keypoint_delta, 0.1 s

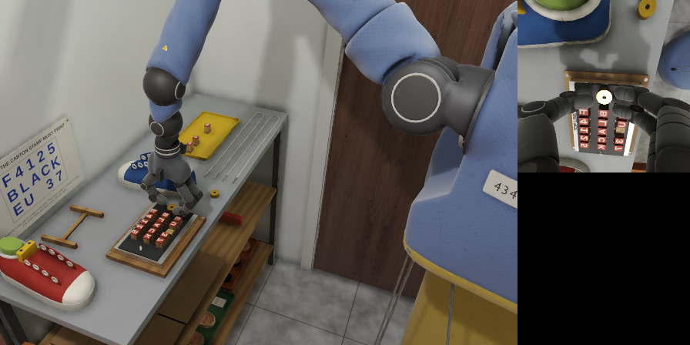R -213 801 901, -5 100 2, 92 5 -38, 28, tips 0 -26 158, 15 25 160, -15 25 160. Base. Camera 1670, 1 60 80, 100 -2 0

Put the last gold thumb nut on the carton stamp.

R508470509497499507506500496t500497501i500503500m500503500 B500500500
